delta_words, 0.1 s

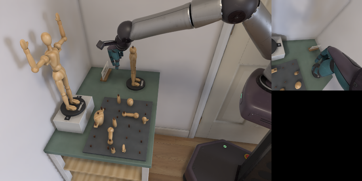R -105 498 734, 0 100 0, -51 0 86, 8, tips 15 31 125, 15 63 125, 7 44 74, -10 40 66, -21 39 60. Camera 745, -1 67 74, 100 1 0

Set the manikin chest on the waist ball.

R left 21 down 19 near 36 ccw 11 open 1t500500500i500500500m500500500r500500500l500500499
